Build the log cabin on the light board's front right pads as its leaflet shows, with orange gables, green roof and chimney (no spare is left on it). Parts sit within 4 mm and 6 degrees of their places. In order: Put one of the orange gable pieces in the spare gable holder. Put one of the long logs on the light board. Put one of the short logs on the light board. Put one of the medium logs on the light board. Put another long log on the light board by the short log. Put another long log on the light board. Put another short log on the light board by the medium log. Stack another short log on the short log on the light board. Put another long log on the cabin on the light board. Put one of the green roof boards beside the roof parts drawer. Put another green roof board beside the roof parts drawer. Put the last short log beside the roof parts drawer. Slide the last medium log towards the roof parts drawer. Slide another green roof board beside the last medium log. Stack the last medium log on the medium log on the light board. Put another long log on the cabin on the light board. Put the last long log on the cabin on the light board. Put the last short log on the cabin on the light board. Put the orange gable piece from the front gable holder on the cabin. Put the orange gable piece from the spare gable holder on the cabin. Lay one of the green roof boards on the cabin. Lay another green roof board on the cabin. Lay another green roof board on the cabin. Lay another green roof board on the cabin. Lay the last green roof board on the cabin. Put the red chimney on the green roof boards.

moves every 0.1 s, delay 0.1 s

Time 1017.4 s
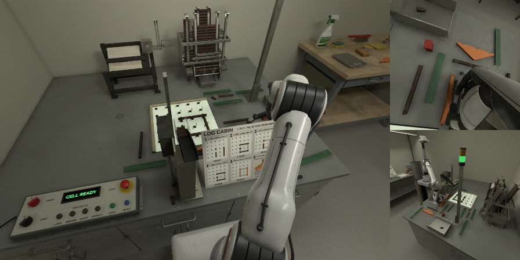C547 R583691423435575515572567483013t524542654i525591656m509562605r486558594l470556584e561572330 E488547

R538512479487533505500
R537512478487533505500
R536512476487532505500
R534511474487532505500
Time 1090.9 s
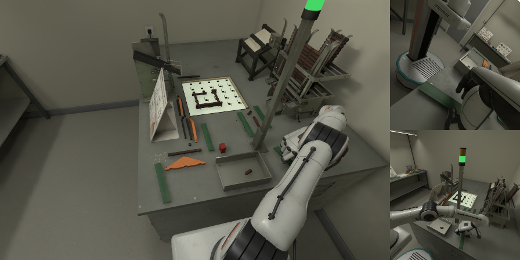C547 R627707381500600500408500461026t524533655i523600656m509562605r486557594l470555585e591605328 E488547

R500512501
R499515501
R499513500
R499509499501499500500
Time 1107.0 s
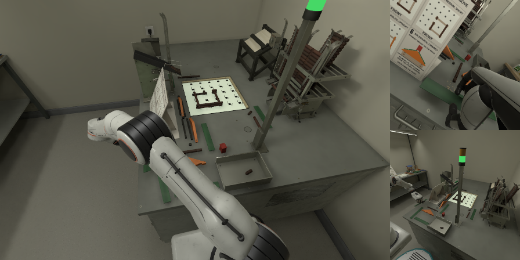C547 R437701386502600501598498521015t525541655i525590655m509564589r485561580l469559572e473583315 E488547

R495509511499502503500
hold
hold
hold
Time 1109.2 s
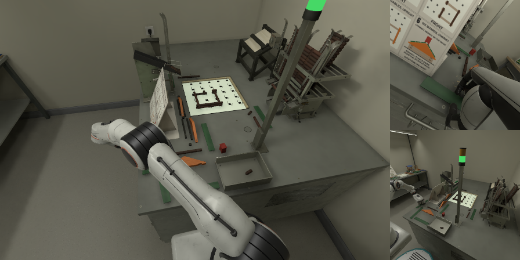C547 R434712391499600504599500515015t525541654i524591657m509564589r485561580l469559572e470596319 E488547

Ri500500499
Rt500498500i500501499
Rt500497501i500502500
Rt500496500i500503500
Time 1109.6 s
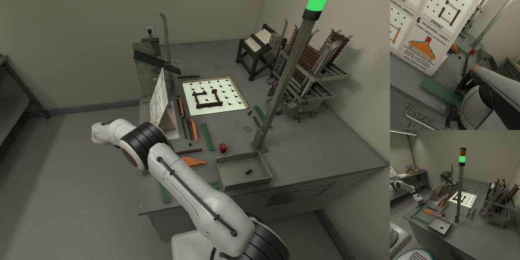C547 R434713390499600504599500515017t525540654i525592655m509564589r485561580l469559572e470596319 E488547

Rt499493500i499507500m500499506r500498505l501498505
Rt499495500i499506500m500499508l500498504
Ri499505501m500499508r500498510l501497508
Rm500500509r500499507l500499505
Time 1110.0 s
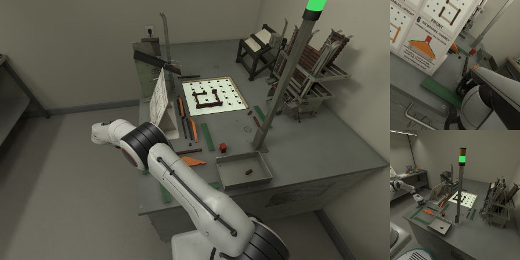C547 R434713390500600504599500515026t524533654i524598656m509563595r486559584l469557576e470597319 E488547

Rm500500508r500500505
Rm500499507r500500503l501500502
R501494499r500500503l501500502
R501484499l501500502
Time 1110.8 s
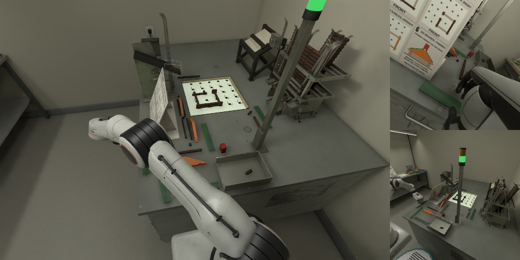C547 R434706391499600504599500515026t524533654i523600657m509561605r486557594l469556584e471592318 E488547

R496493503502500503500
hold
hold
hold
hold
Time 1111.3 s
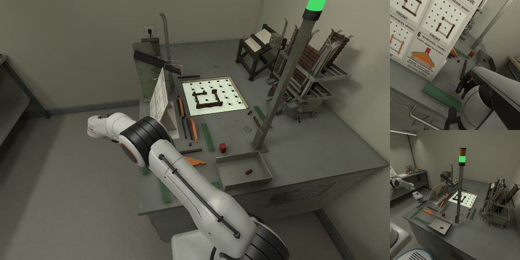C547 R432704392496600506599503515026t524533654i523600657m509561605r486557594l469556584e471590318 E488547

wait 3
Rt500500502i500502503
Rt500493511i498512513
Rt501479521i497529521
Rt502460519i498540516
Rt498461510i500533506
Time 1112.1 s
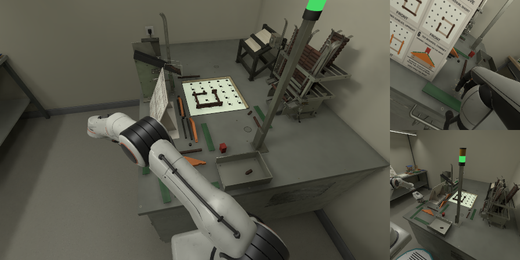C547 R432704392496600506599503515051t524519671i520622675m509561605r486557594l469556584e471590318 E488547

Rt497473500i501515499
Ri501506499
hold
hold
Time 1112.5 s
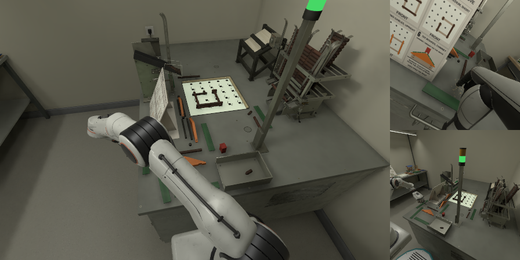C547 R432704392496600506599503515097t522485675i521645677m509561605r486557594l469556584e471590318 E488547

hold
hold
hold
R512494504500499500500
R524489511499497500500
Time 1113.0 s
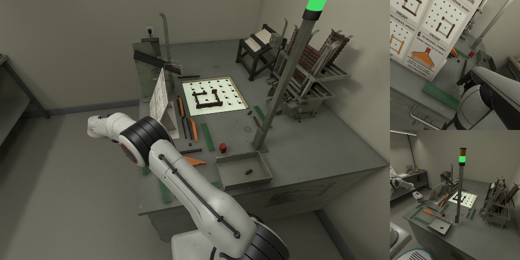C547 R433704392496600506599503516098t522485675i522647677m509561605r486557594l469556584e471590318 E488547

R537484518499496501500
R547482522498495502500
R554480523498494502500
R556478524499493502500
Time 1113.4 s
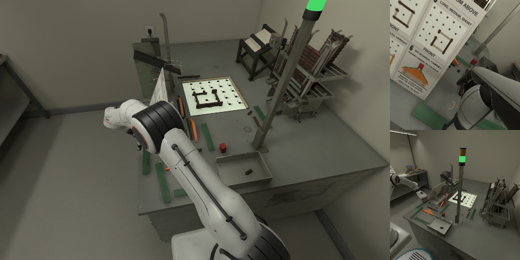C547 R450697401494600503597505523098t522485675i522647677m509561605r486557594l469556584e480580320 E488547

R556477524500493503500
R557477525500493503500
R558480526500494503500
R557483527500494502500
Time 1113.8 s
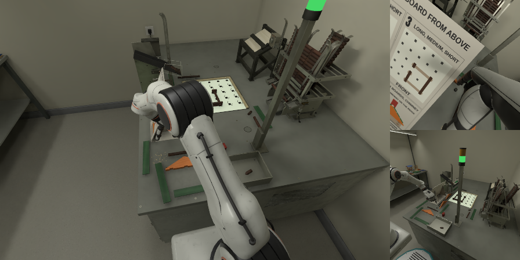C547 R474688412488599501594511533098t522485675i522647677m509561605r486557594l469556584e496566321 E488547

R557488529499493501500
R557493531499493500500
R557499533499494499500
R556503532500493499500
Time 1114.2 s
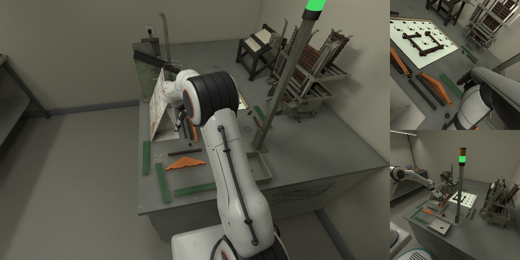C547 R498684425486599497589514543098t522485675i522647677m509561605r486557594l469556584e509562324 E488547

R555506532500493498500
R555508531500493497500
R556510531500492497500
R555511530501492497500
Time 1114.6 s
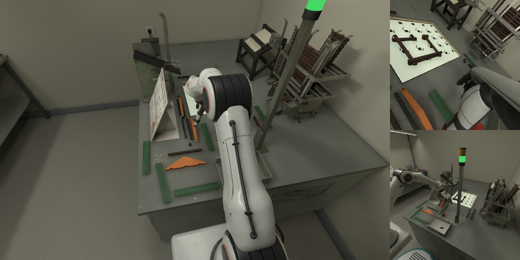C547 R526688440489599493583513554098t522485675i522647677m509561605r486557594l469556584e522569333 E488547

R555511530502493497500
R555511530502493497500
R556510529502492497500
R556509528503492497500
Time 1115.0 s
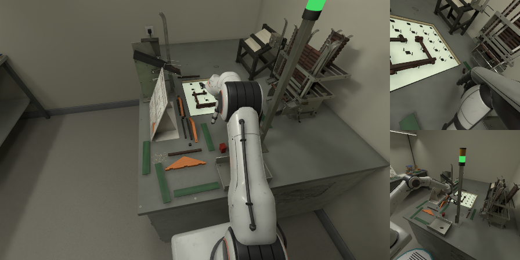C547 R547692452493599492577510563098t522485675i522647677m509561605r486557594l469556584e530576339 E488547

R556509528503492497500
R555510527504492496500
R553511525505493496500
R548510522505493497500
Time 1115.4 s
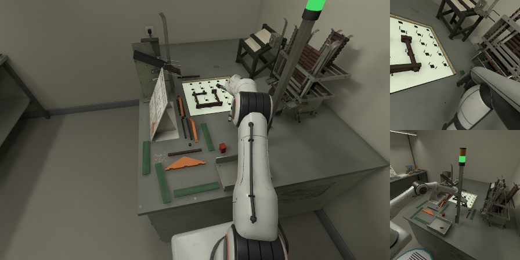C547 R572697464499600494569505572098t522485675i522647677m509561605r486557594l469556585e541589345 E488547

R537508517504495498500
R525506511503497498500
R512503506
R503500502502500499500
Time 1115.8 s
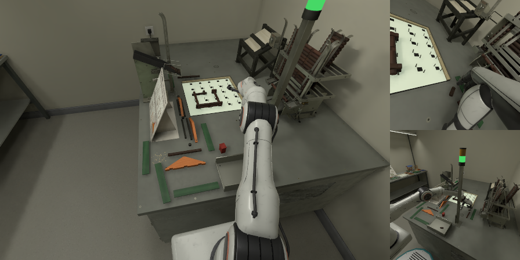C548 R587700470502600497564501577098t522485675i522647677m509561605r486557594l469556585e549600347 E488547

hold
hold
R499499499
hold
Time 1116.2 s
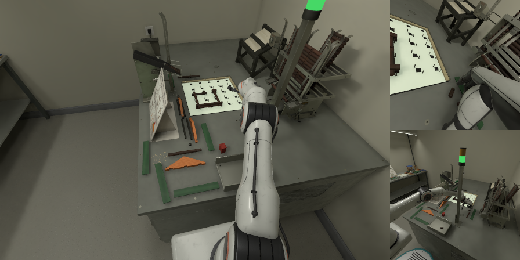C547 R587700471502600498564500577098t522485675i522647677m509561605r486557594l469556585e550601348 E488547

hold
hold
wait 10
R500506500
R500513501
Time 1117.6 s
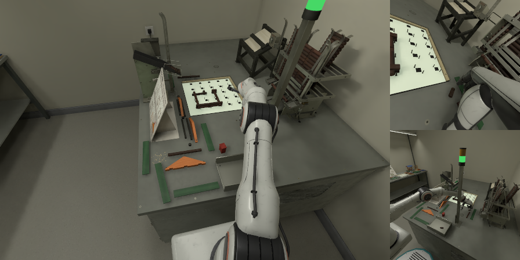C547 R587701471502600498564500577098t522485675i522647677m509561605r486557594l469556585e550601348 E488547

R500516501500501500500
R499512500
R498508498
R498505497
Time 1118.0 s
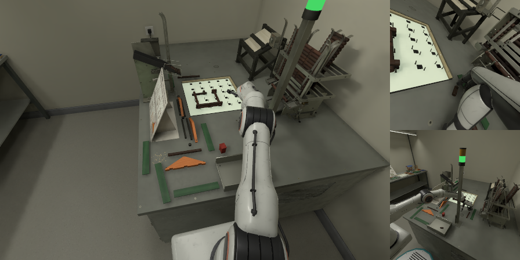C548 R587707471502600498565500576098t522485675i522647677m509561605r486557594l469556585e549606349 E488547

R497502495
R495500493
R493498492
R493499491
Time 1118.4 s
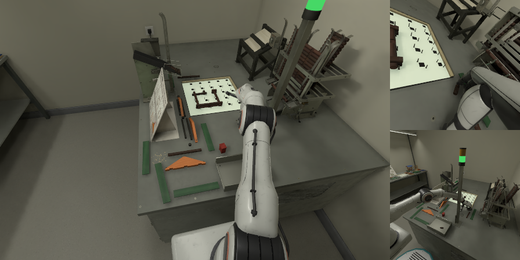C547 R586708470502600498565500576098t522485675i522647677m509561605r486557594l469556585e549604348 E488547

R493499491
R493499490
R492498490
R493498491
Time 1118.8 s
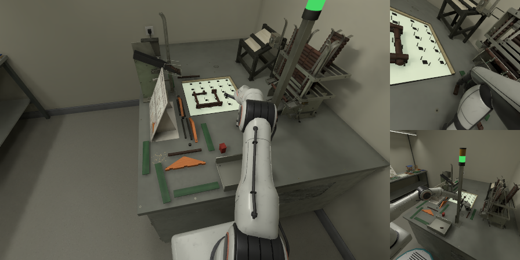C547 R583708466502600499565500576098t522485675i522647677m509561605r486557594l469556585e548598347 E488547

R495499494
hold
R500499499
hold
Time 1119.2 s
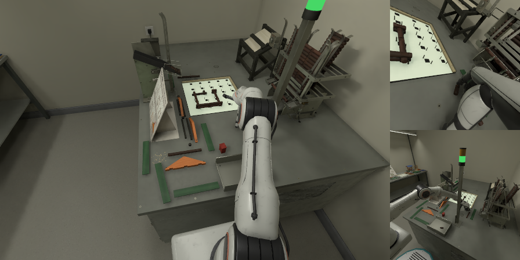C547 R581708464502600498565500576098t522485675i522647677m509561605r486557594l469556585e547595346 E488547

hold
hold
R499499499
hold
hold
R499498499
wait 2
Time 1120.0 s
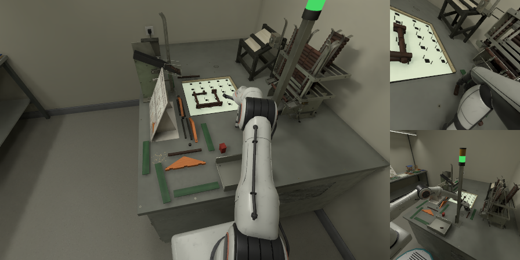C547 R581708464502600498565500576098t522485675i522647677m509561605r486557594l469556585e547595346 E488547

R500499499
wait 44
R500498500
R501493501
R503487503
R504483504
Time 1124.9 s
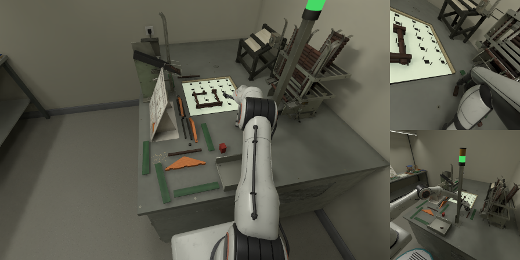C547 R581706465502600498565500576098t522485675i522647677m509561605r486557594l469556585e547595346 E488547

R504485504
R503490502
hold
hold
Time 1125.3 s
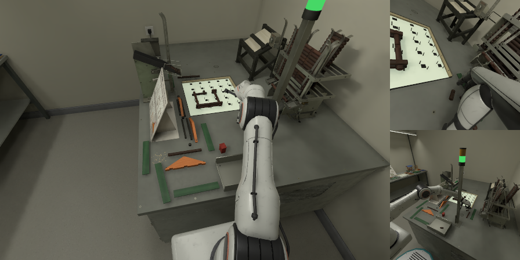C547 R583702466502600498565500576098t522485675i522647677m509561605r486557594l469556585e547594346 E488547

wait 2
R507493508501498501500t500505501i500498500
R515488515502496501500t500512501i500493501
R517493514502495502500t500517501i500489501
R513501510502496502500t500514500i500493499
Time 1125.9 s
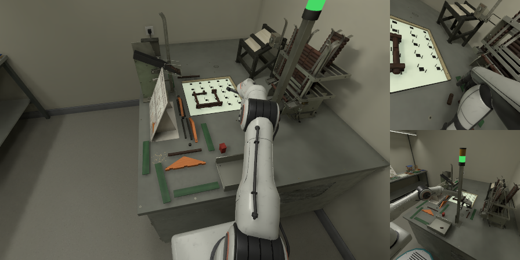C547 R587699471501600500562500579085t522493676i522638679m509561605r486557594l469556585e551599347 E488547

R507503505t500513500i500494498
R503500501501499500500t500513500i500493499
Rt500515500i500489500
Rt500513500i500487500
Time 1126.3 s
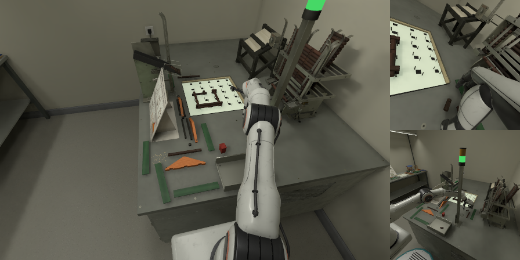C548 R589700473500600500559500581066t522508676i522630678m509561605r486557594l469556585e552602347 E488547

R499499499t500511500i500488500
Rt500509500i500488500
Rt500508500i500488500
Rt500508500i500488500
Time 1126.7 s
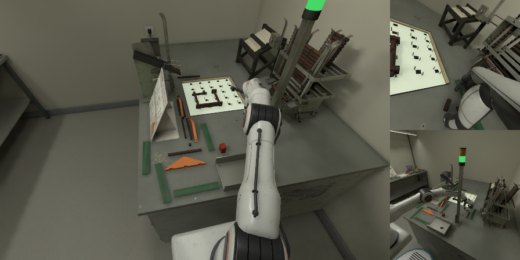C547 R589700473500600501559500581041t522524676i522613678m509561605r486557594l469556585e552602347 E488547

R500499499t500498500i500499500
Rt500503500i500496500m500500498r500500498l501500499
Rt499500500m499500500r500500501l501500500
Rt499504500i499495500r500500501
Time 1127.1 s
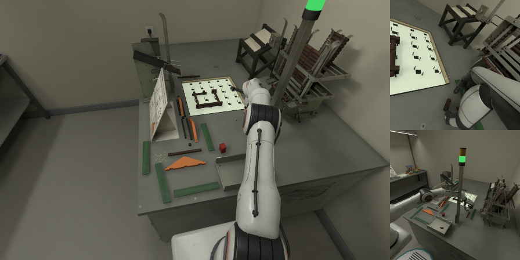C547 R590700473500600501559500581035t522528676i522606678m509561604r486557593l470556584e552602347 E488547

Rt500501500i500499500r500500501
Rt500505499i500495499m500501499r500500498l500500499
R499499499t500501500i500498500m500501501r500500499l500499500
R499504499t500502500i500497500m500501500
R499511499t500504500i500495500m500500498r500500498l500500498
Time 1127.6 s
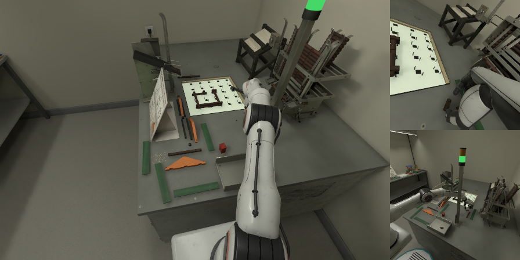C547 R589701473500600501559500581029t521532676i522602678m509562605r486557593l470555584e552603348 E488547

R499514499t500499500i500499500m500500501r500500501l501500500
R499512499t500499500
R499509499i499502500
R499505499l500500501
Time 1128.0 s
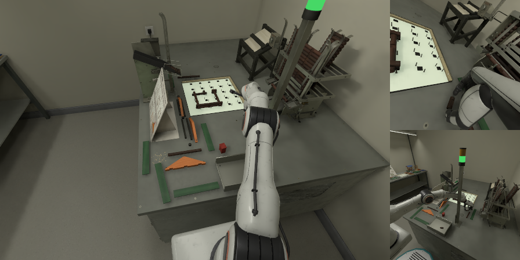C547 R589706473500600501559500581028t521532676i522601678m509562605r486557594l470555584e552606348 E488547

R500502499
hold
hold
R499499498
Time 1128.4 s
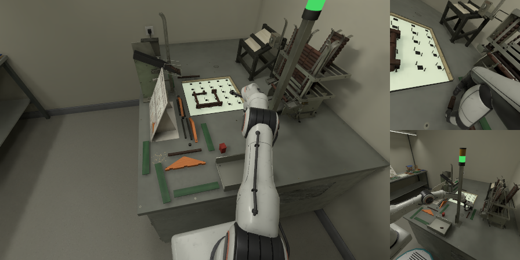C547 R589707473500600501559500581028t521532676i521601678m509562605r486557594l470555585e552607349 E488547

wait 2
Rt500502500i500498500
Rt500504500i500495500
hold
Rt500504500i500495500
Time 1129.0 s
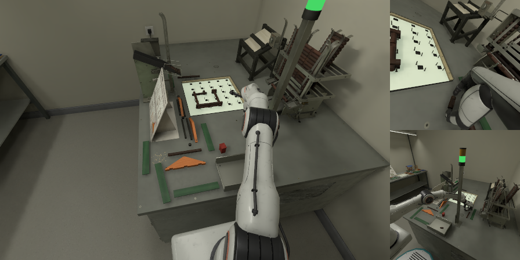C547 R589707473500600501559499581026t521533676i521600678m509562605r486557594l470555585e552607348 E488547

Rt500503500i500495500
Rt500503500i500495500
Rt500503501i500495500
Rt500499501i500498500
Rt500503499i500495498m500500499r500500499l500500499
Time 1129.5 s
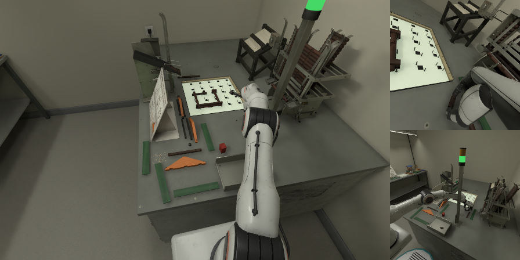C547 R589707473500600501559499581019t522537677i522595679m509562605r486557594l470555585e552606348 E488547

Rt501508497i501491497m500500496r500500496l501501497
Rt501513497i501488497m500499495l501501496
Rm500500495r500500496l501501496
Rm500500495r500500496l501501496
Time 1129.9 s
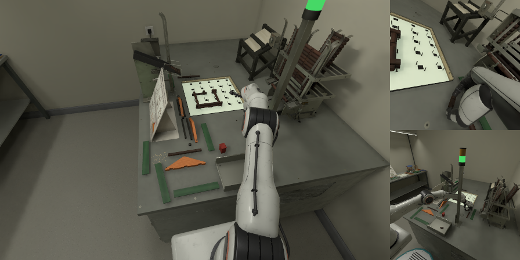C547 R589707473500600501559500581018t522538676i522592677m509562602r486557591l470556582e552607348 E488547

Rm500500496r500500496
Rm500500496r500501496l501501497
Rm500500496r500501496l500501497
R500498499
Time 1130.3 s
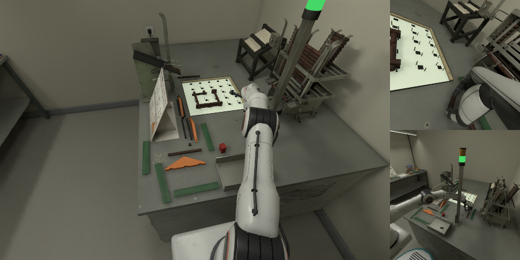C547 R589707473500600501559499581017t522538676i522593678m509561597r486557586l470557578e552607348 E488547

R500491499m500500496r500501496l500501497
R499483499m500501496l500501497
R495480495499502500500
R488484490498503500500m500502498r499502498l500501498
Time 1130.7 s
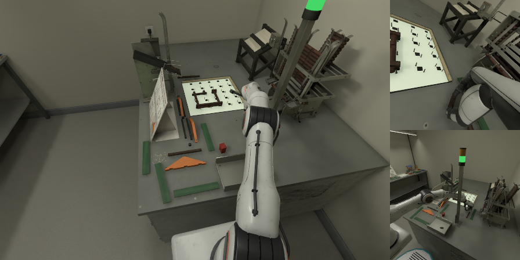C548 R589704473500600501559499581018t522538676i522593678m509562592r486558582l470559574e552604348 E488547

R475491480496505500500
R464495470495508500500
R456497461495510500500m500500499r500502499
R454497457495510500500
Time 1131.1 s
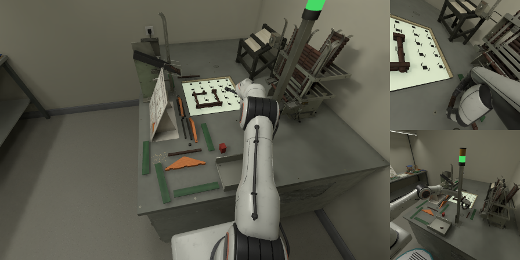C548 R579700465499600497566503575018t522539676i521593678m509564590r486560580l469560572e546592345 E488547

R453497455495509500500
R453497454496508500500
R453498454496508501500
R453499453496509501500
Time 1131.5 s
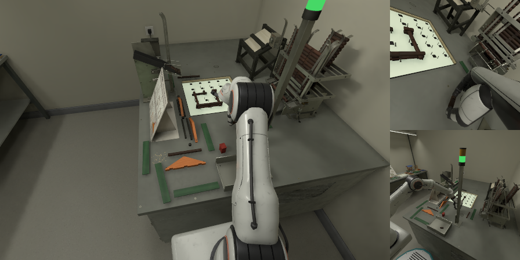C547 R559699446498600493575506565018t522539676i521593678m509564589r486561580l469560572e536576339 E488547

R454499453497509500500
R453498452498509499500
R454497452499508499500
R454497452499508499500
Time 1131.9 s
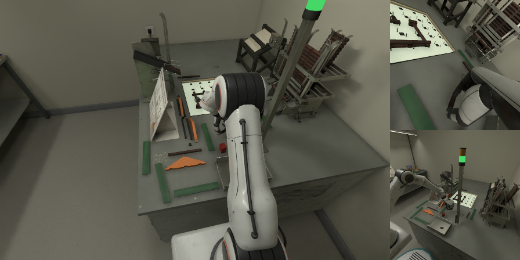C547 R539699426497600492584507554018t522539676i521593678m509564589r486561580l469560572e525565330 E488547

R456497450499508499500
R458497448500509500500
R463498446500509500500
R466499444500509499500
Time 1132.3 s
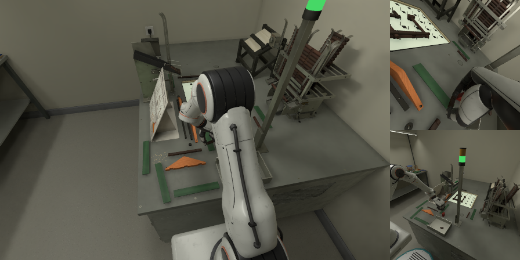C547 R518697402498600495591504542018t522539676i521593678m509564589r486561580l469560572e513556318 E488547

R469500442501510500500
R470501441501510500500
R472503444501509500500
R474505448500509500500
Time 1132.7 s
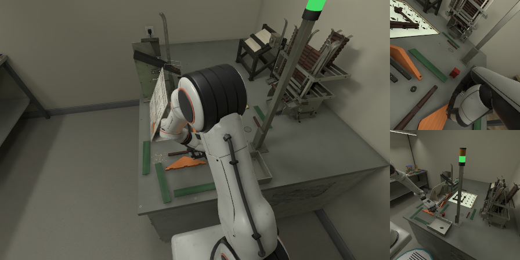C547 R506697381499600499595502530018t522539676i521593678m509564589r486561580l469560572e507552310 E488547

R479506459500507500500
R486505472500505501500
R493503485
hold
